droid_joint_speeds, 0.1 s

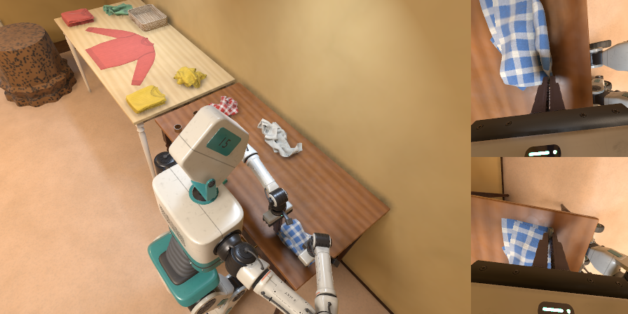R joints 71 81 -82 126 -99 77 135, 358 -326 812, 7 8 -99, -100 0 -7, 7. L joints 89 -8 -99 89 -96 77 5, 359 -140 818, 7 -9 -99, -100 4 -8, 4. Torso joints 306. Base. Camera -229 -516 2118, 41 49 -77, 79 -61 3

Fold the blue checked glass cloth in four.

[-0.08, 0.08, -0.04, 0.08, -0.08, -0.10, 0.01, 0.94, -0.03, -0.07, -0.07, 0.06, -0.08, -0.01, 0.15, 1.00, 0.000, 0.000, 0.000, 0.00]
